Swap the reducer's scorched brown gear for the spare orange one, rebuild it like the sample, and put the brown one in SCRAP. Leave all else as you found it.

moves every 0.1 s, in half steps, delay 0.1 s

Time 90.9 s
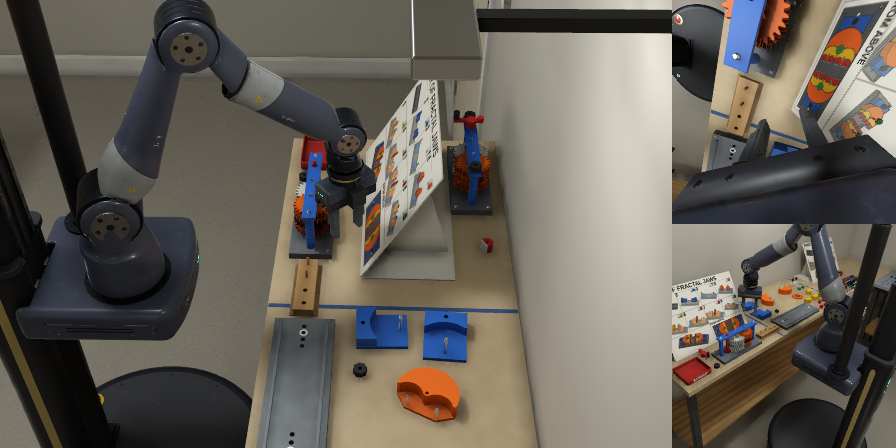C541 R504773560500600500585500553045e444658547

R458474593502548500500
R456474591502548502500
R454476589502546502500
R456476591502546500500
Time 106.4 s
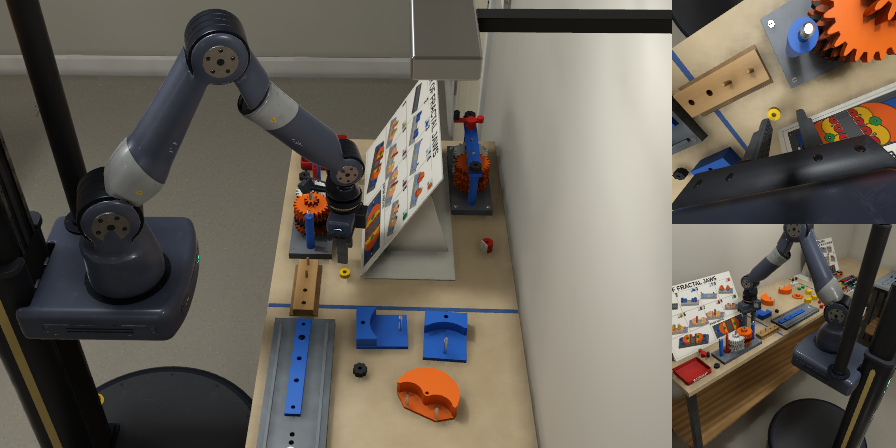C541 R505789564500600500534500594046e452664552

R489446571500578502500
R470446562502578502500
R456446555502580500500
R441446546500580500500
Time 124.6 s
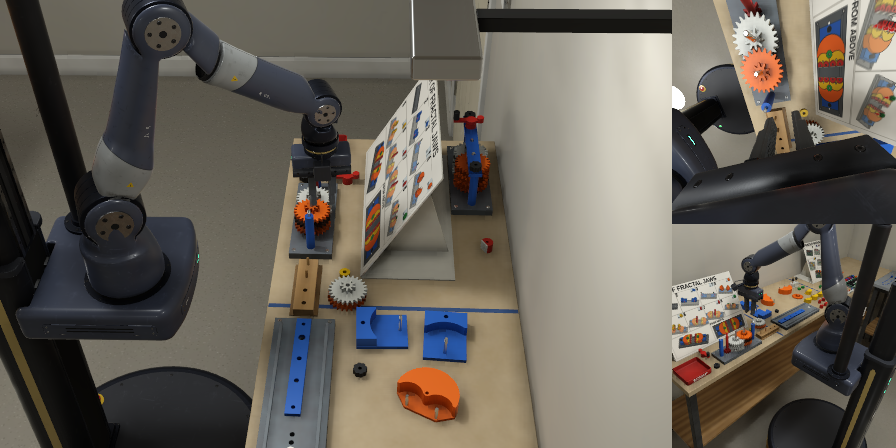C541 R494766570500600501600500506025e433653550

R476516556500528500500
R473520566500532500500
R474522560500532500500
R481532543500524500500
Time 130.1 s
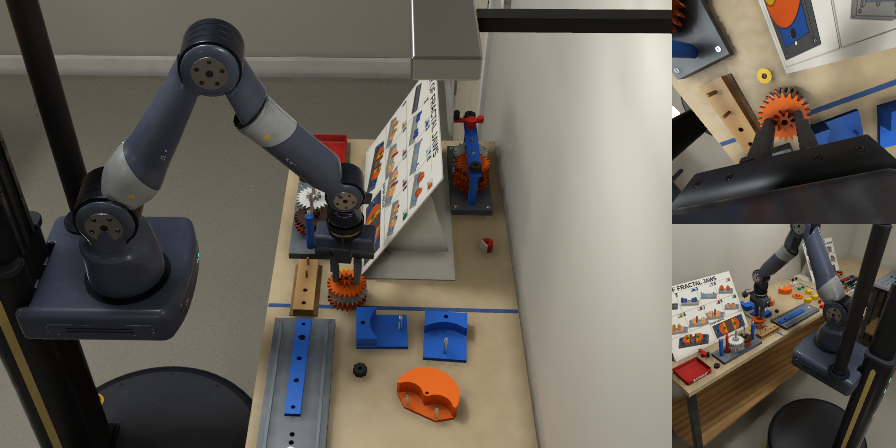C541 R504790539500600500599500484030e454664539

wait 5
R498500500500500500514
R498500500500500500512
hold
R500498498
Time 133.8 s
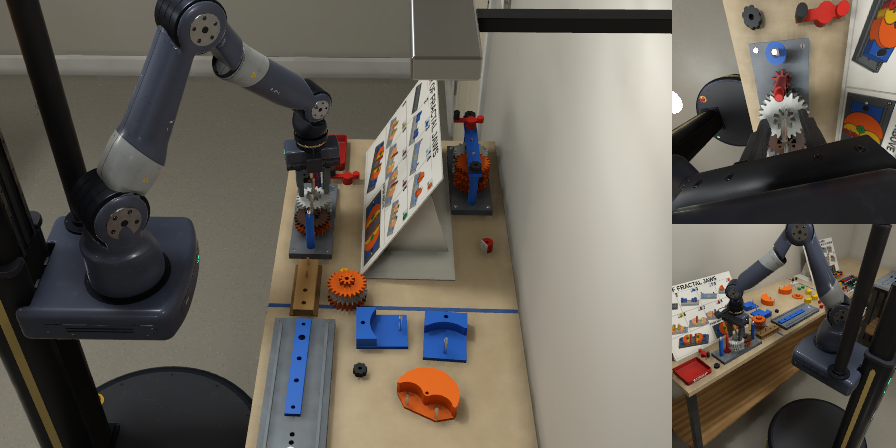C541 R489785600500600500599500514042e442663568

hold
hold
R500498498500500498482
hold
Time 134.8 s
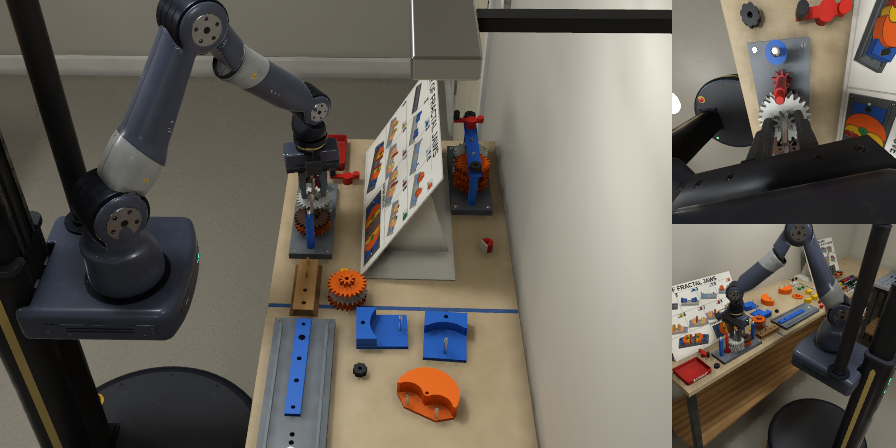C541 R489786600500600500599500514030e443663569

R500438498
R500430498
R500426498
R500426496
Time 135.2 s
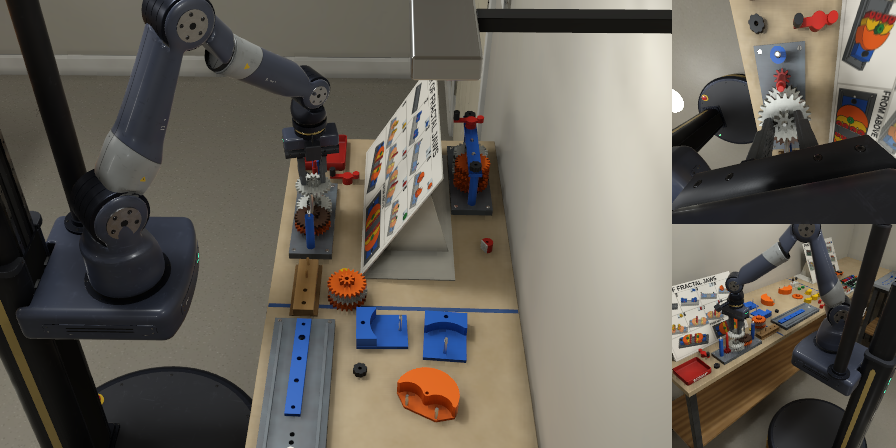C541 R489775600500600500599500514030e437659565

R504440478
R511456457502502500500
R519484428502506500500
R523508406500506500500
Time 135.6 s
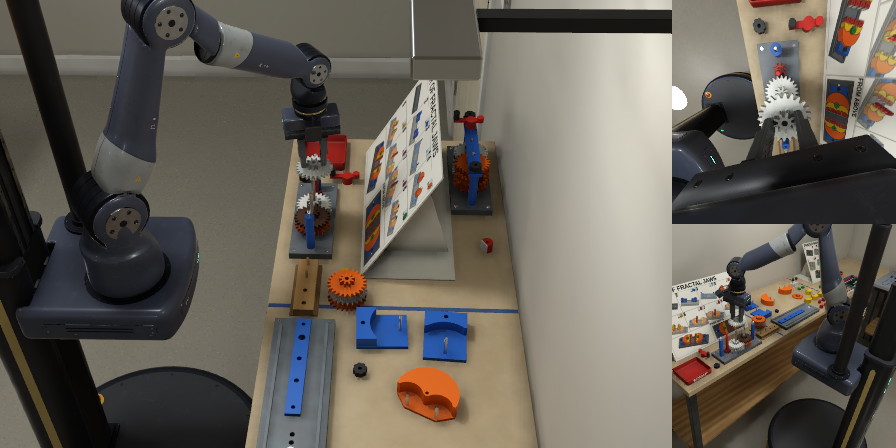C541 R490762595501600501599499513030e431654559

R527520394498506500500
R529522394498506500500
R527522394498506500500
R529522394500506500500
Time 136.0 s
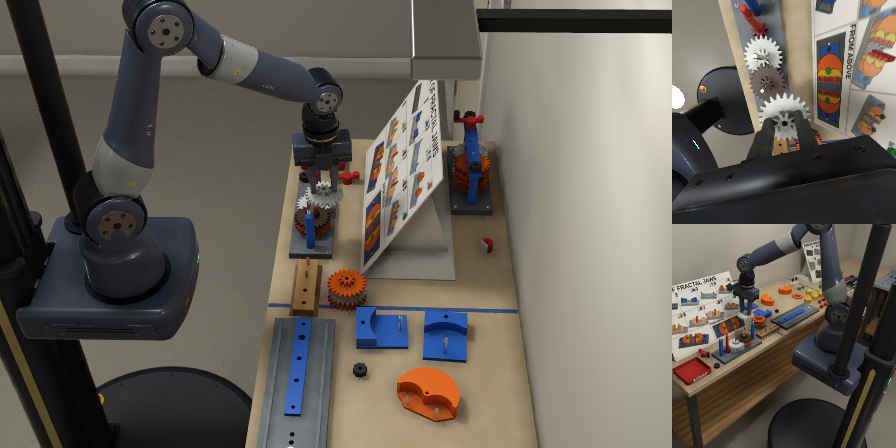C541 R495765574500600501600500509030e433654551

R527522394500506500500
R527524398498508498500
R523530406498506498500
R520538418498506500500
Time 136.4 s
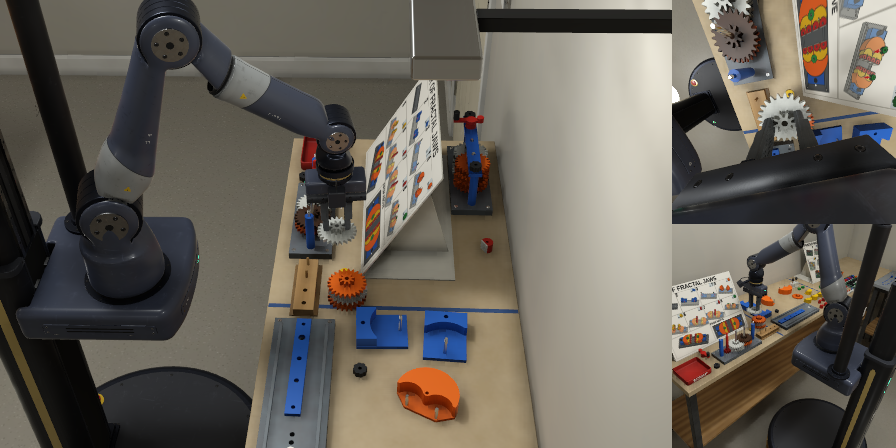C541 R502771549500600501600500503030e440656542

R514550447
R508556471
R501540488
R500520496
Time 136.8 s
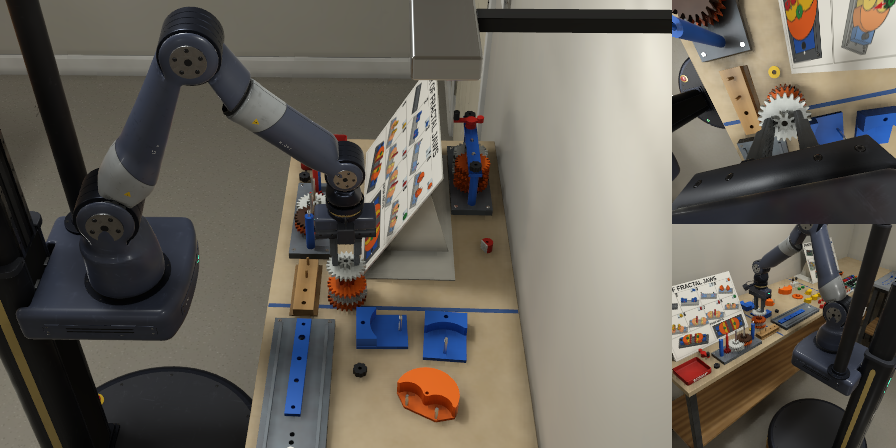C541 R504782539499600500600501501030e449661539

R498516500
R498518500
R498516500
R498510500
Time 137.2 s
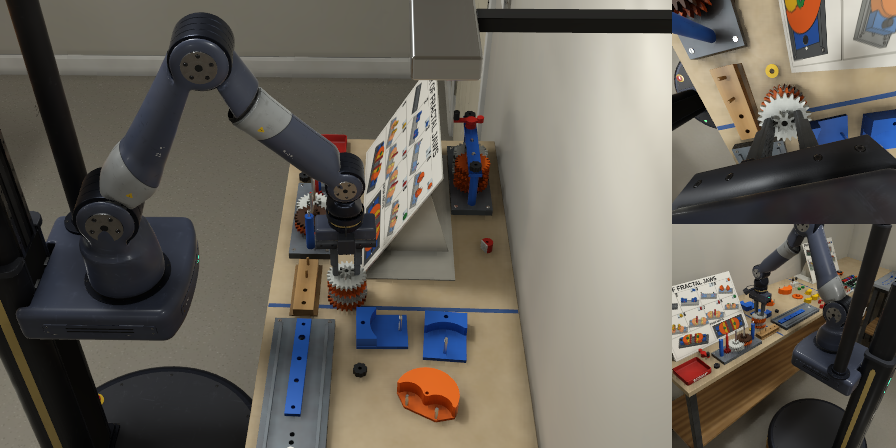C541 R504785539500600500600500501030e450662539

R500504500
hold
hold
R500500500
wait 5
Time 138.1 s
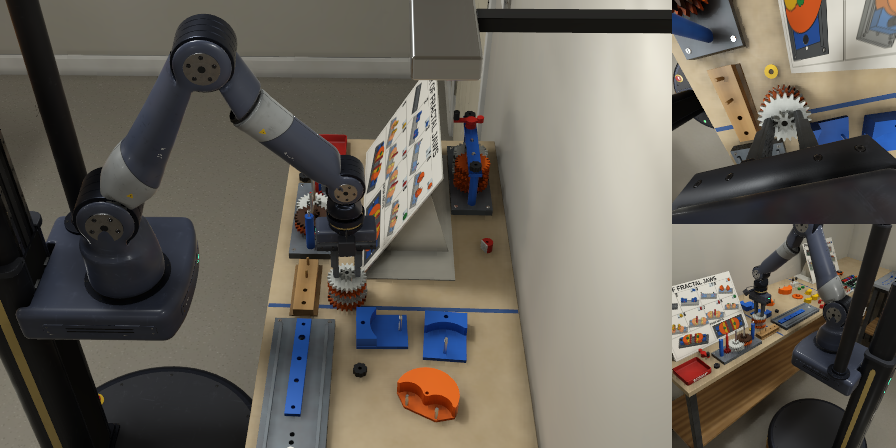C541 R504786539500600500600500501030e451662539

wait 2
R498500498500500500515
R498500498500500500512
hold
R500498500
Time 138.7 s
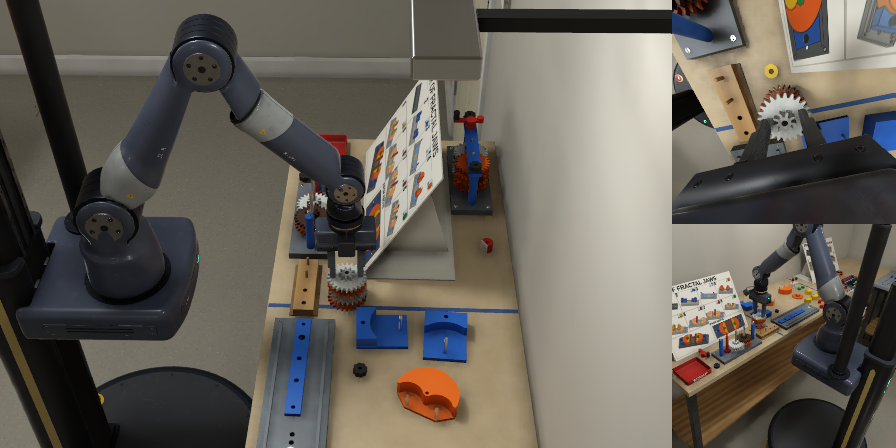C541 R504786539500600500600500501042e451662539

R500494500
R498478500
R494462502
R481452515
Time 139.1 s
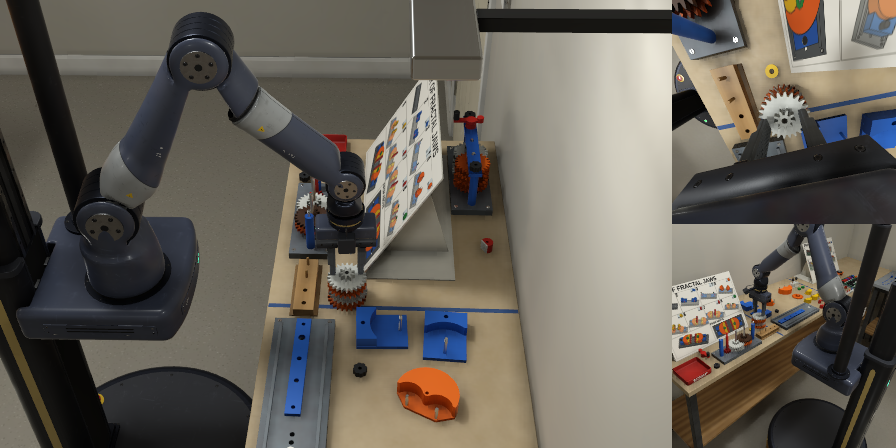C541 R504782539500600500600500501042e448660539

R466454530502498500506
R446470552502496500500
R431490569500494500500
R433498579500494500500
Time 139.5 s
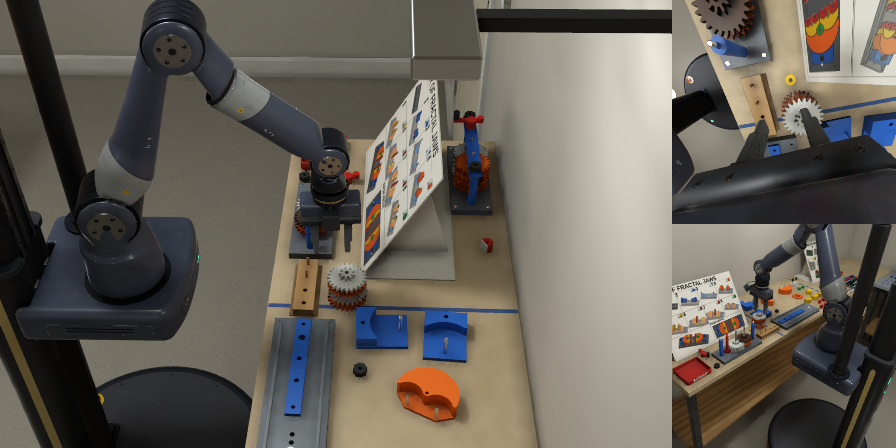C541 R494776550500600500600500504048e437655543

R448498584500496500500
R466498591500496500500
R483500595502494500500
R499500600502494502500
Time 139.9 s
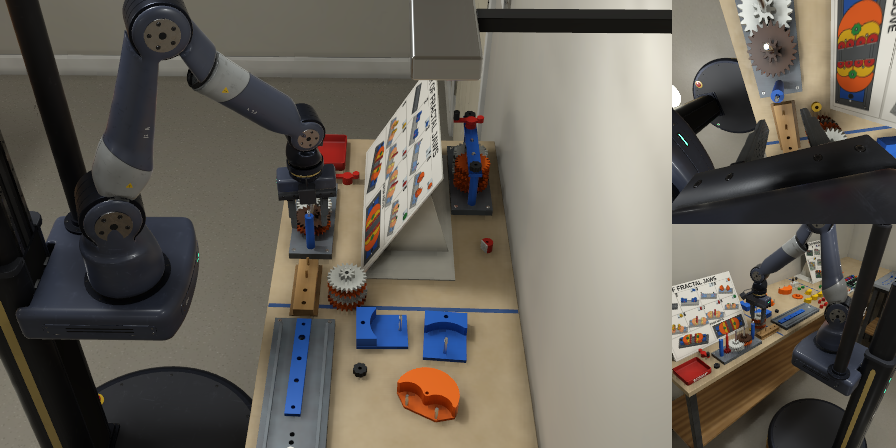C541 R486775567501600500600499507048e433653549

R509504598502496502500
R509524576500496500500
R505536548
R504526522
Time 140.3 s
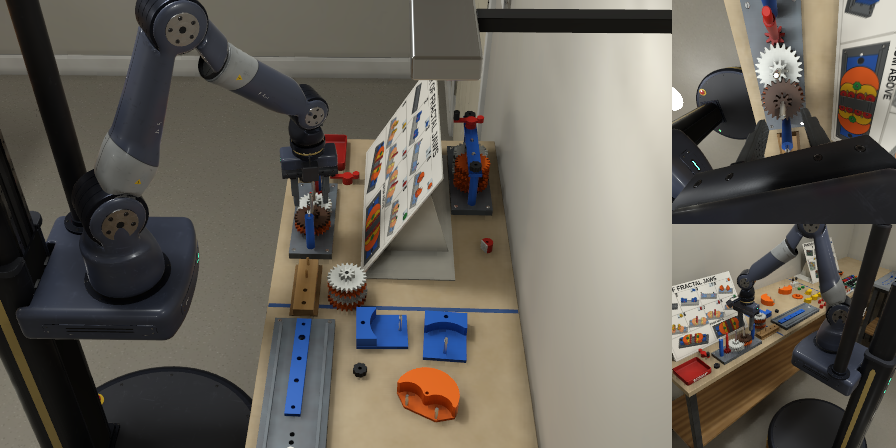C541 R488779585500600499599500510048e437657558

hold
R498500498502500500500
hold
R500504498502500500494
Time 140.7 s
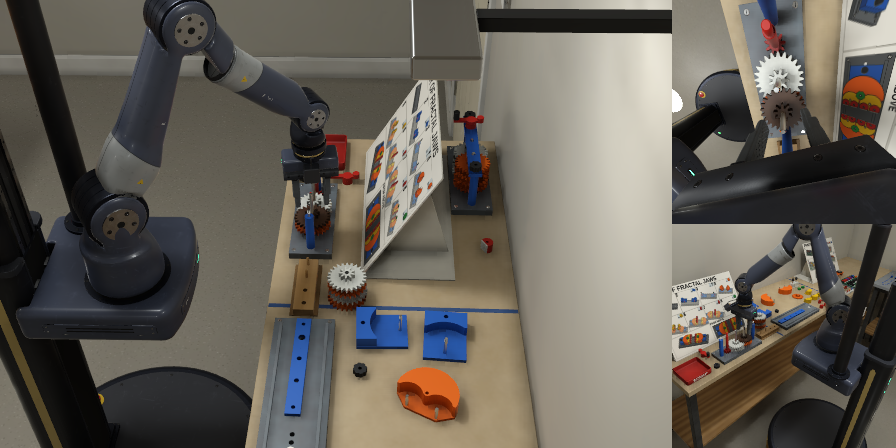C541 R488781587500600500599500510048e439659561

R500520498502502500500
R498536498500504500500
R496536500
R498524500
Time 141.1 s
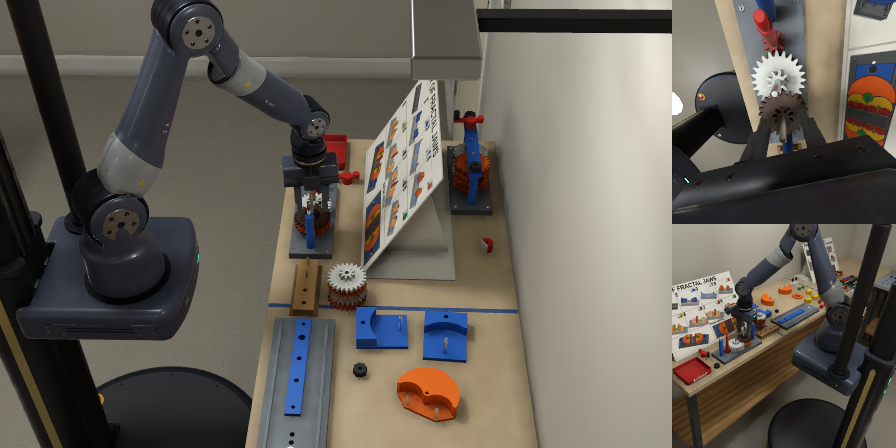C541 R488786587500600500600500508042e442660562

R500512498
hold
hold
R498498498500500500482
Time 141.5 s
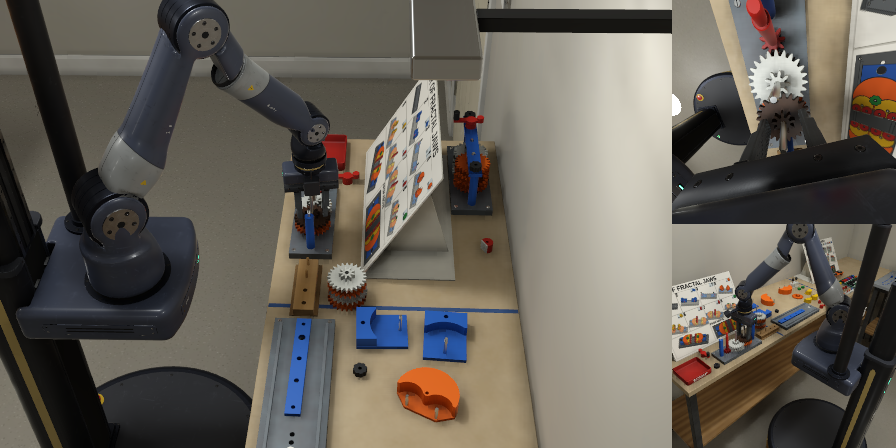C541 R488789587500600500600500509042e444662563

hold
hold
hold
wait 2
R500478500500500500490
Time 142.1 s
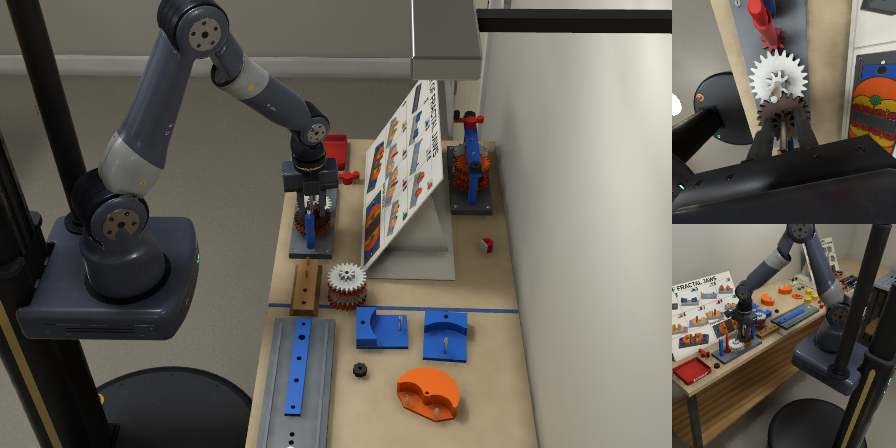C541 R488789587500600500600500509030e444662563

R500458500
R500440498
R500430498
R498426498
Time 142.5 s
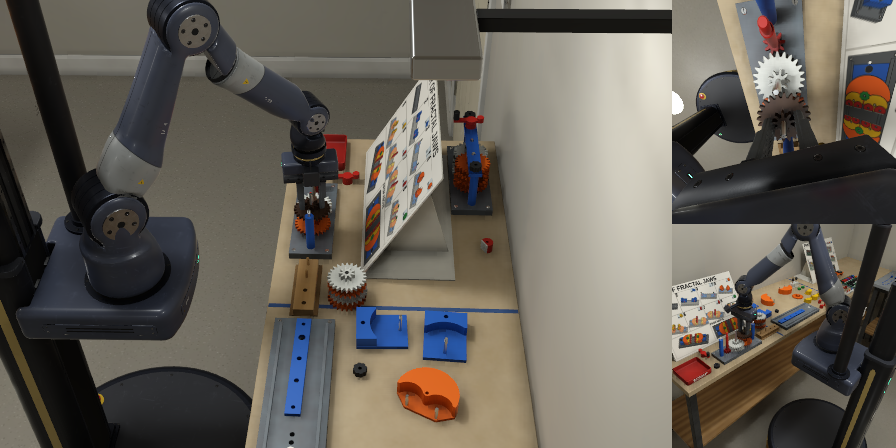C541 R488781587500600500600500509030e439659561

R498426502
R501436518
R503450540
R507478570
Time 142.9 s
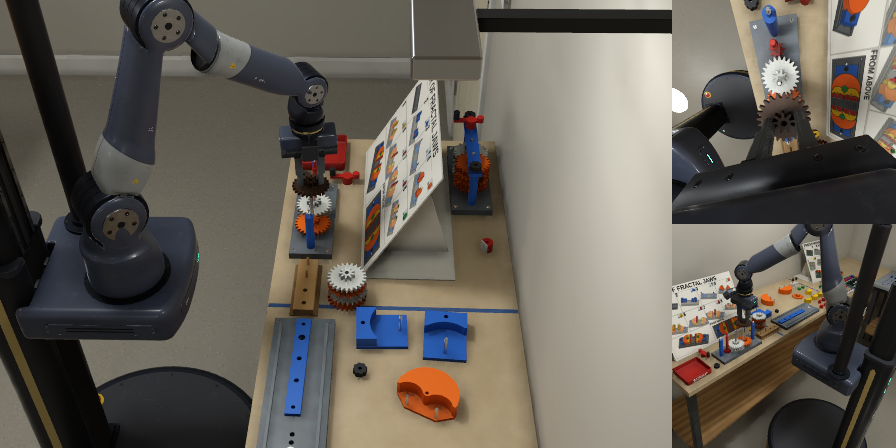C541 R488765590500600500600500508030e430654557

R509500594
R507510606
R507508606502500500500
R507508606
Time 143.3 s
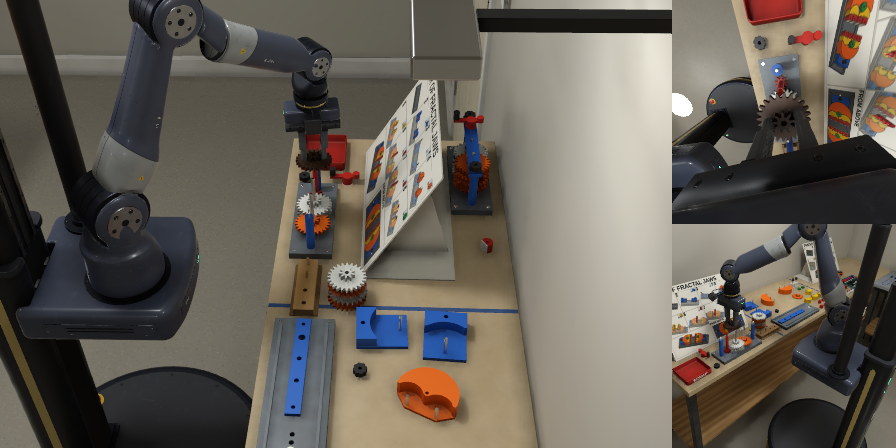C541 R490764607500600499600500508030e434658565

R509510606
R509510606
R507510602
R507514596
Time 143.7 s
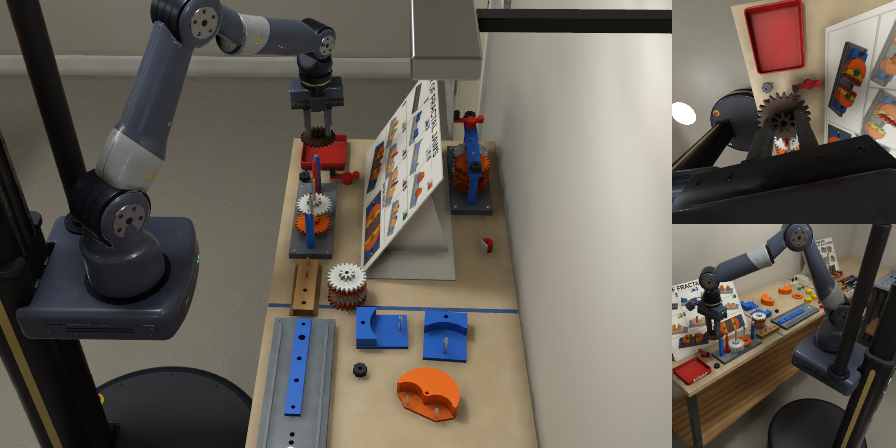C541 R492766631500600500600500508030e440667579

R506524588
R505536570
R504544552
R503550536
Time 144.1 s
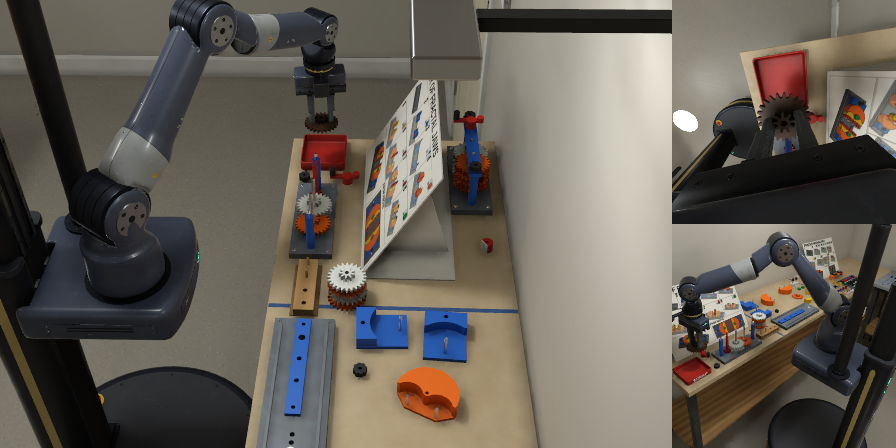C541 R494772649500600500600500508030e444678591

R502556522
R501564510
R500566504
R498544500
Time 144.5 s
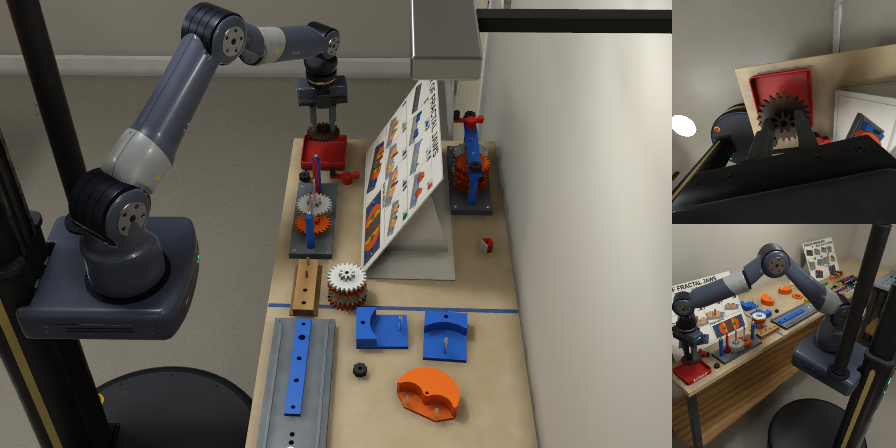C541 R495784655500600500600500508030e447687597

hold
hold
hold
R500510500
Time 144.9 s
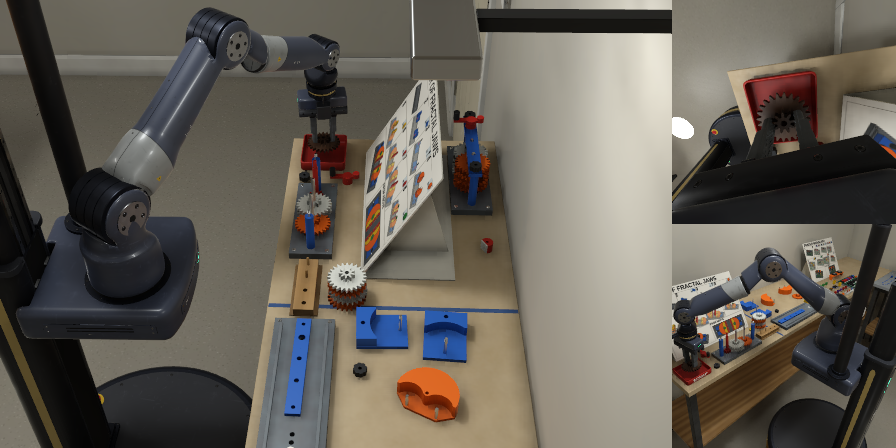C541 R495790656500600500600500508030e448689599

R500524500
R500534500
R500534498
R498526498
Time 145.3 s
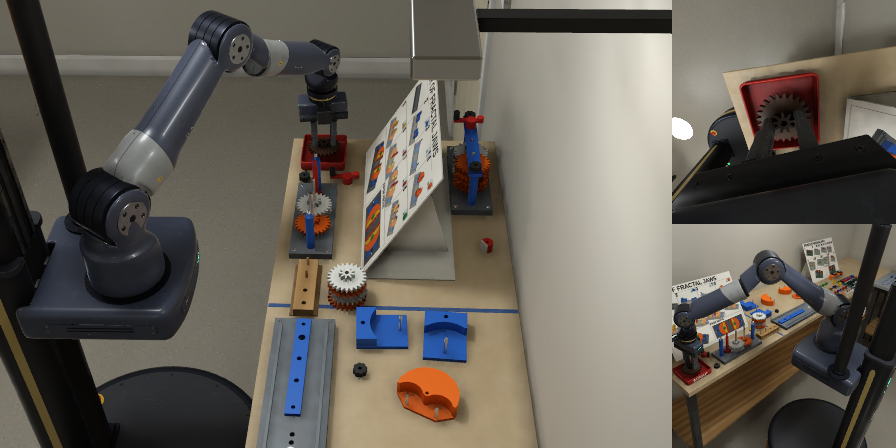C541 R495795656500600500600500508030e449692600

R498518498
hold
hold
R500502498500500500514
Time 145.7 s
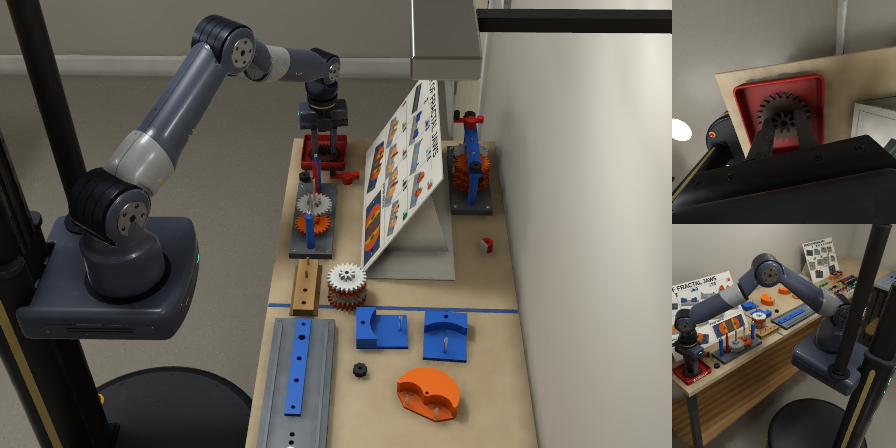C541 R495799656500600500600500508030e450694601

R500502498500500500512
hold
hold
R498494498
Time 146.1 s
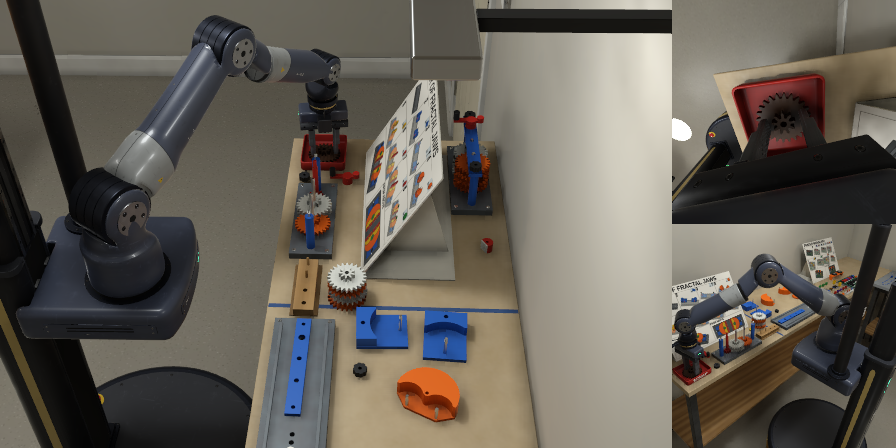C541 R495799656500600500600500508042e450695601

R498476498
R498454500
R500428500
R500412498
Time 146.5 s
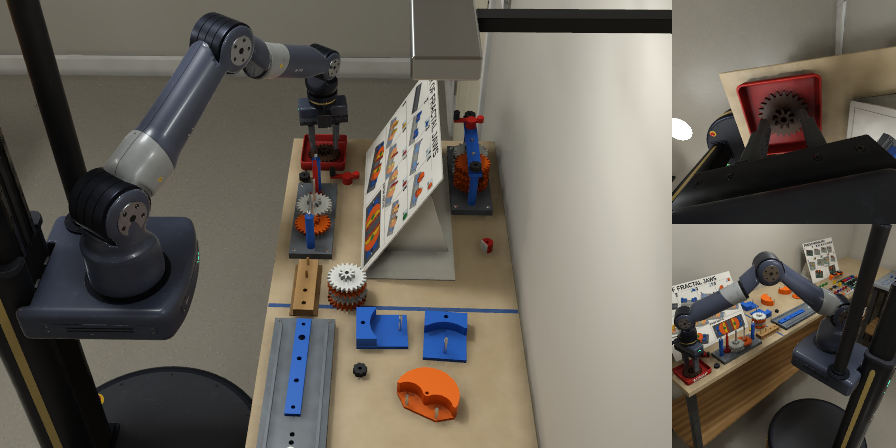C541 R495795656500600500600500508042e449692600

R500406494
R499410490
R499422482
R500434470500500500506
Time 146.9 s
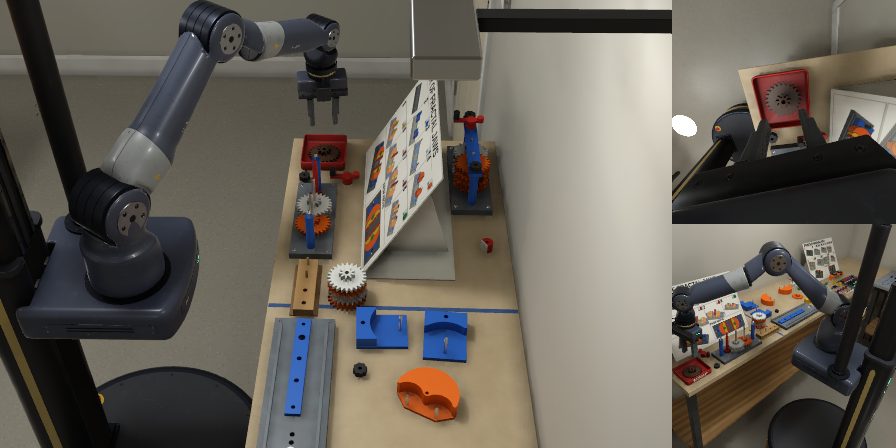C541 R495776655500600500600500508042e445683595

R504450450
R507466431
R508484411
R507498399
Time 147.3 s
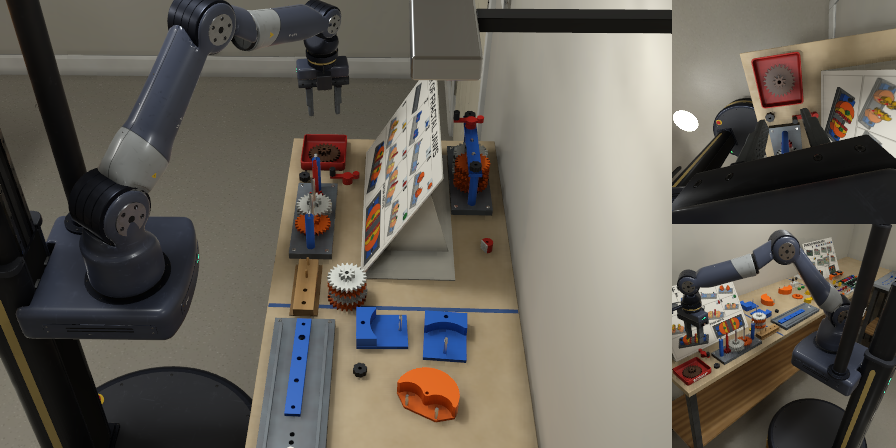C541 R496764643500600501600500508048e442671584

R510506391
R510510389
R510510389500502500500
R510510389
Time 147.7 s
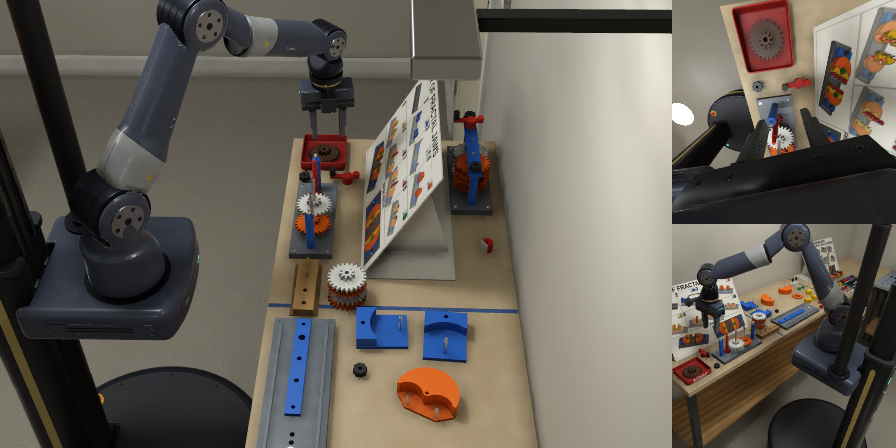C541 R498766620500600501600500508048e441664572

R510510389
R510510389
R510510387
R510510387
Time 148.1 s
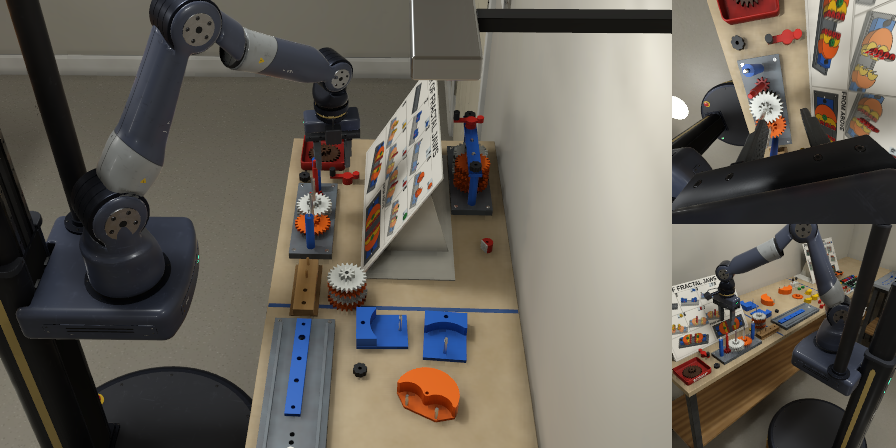C541 R500768599500600501600500508048e441660563

R510510389
R510510387
R508510387
R510510387
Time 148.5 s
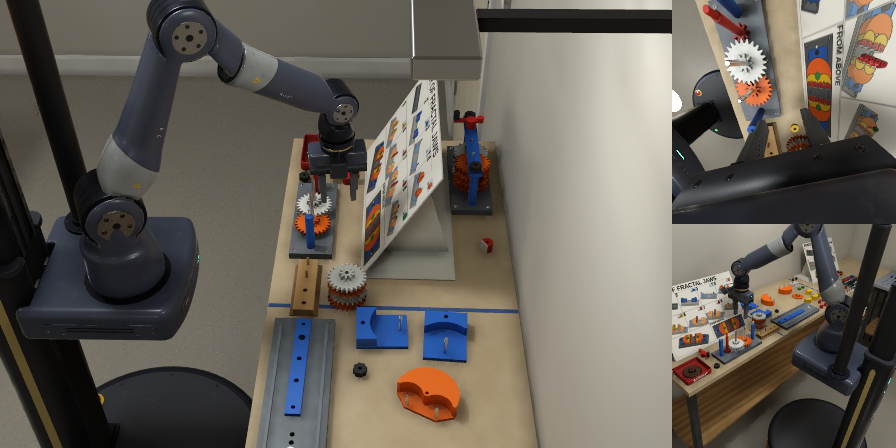C541 R502771575500600501600500508048e441658553

R510512389
R510512389498502500500
R510512387
R510510387
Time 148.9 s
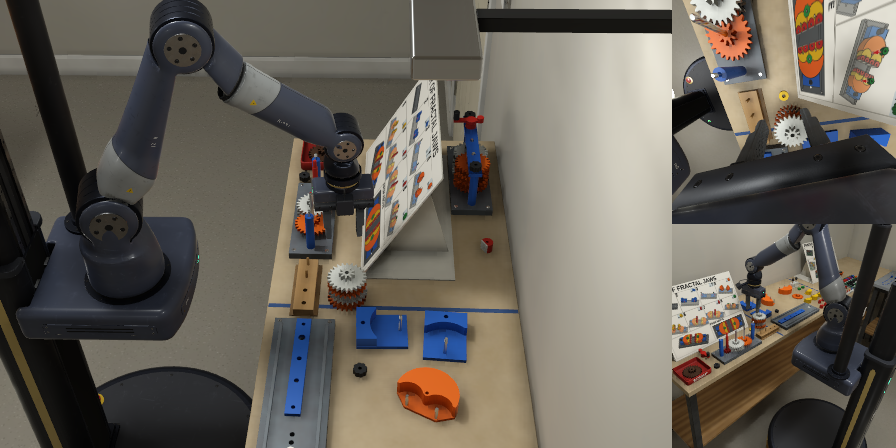C541 R504774551500600501600500507048e443657543

R510510387
R510510389
R510512389
R510512389
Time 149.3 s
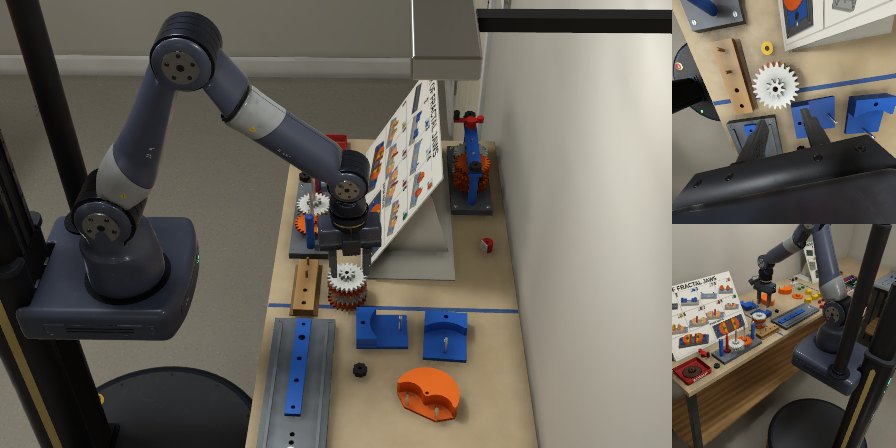C541 R506776523500600501600500507048e447660530

R510510389
R510510389
R510512389
R510512387498502498500
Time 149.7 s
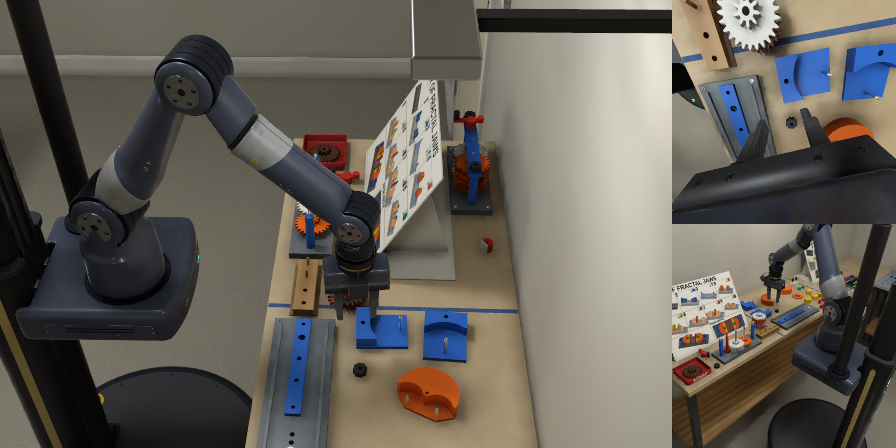C541 R508779502499600501600500507048e450663522

R508510389
R508510389
R510512389
R510512389
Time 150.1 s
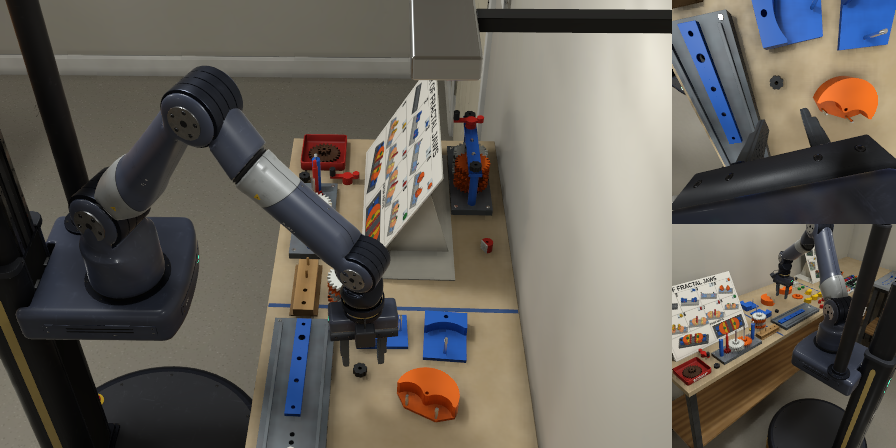C541 R510781478500600501600500506048e453669510

R510512389
R510512389
R508512389
R508510389
